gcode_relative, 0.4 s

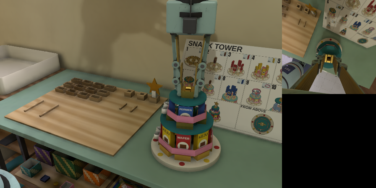R 523 -349 218, 1 1 -100, 26 -96 0, 32. Camera -140 -580 551, 77 45 -45, 49 -87 -4

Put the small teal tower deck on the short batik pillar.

G91 G1 X0.1 Y-0.4 Z-2.8 A0.0 B0.0 C0.0 S44.7
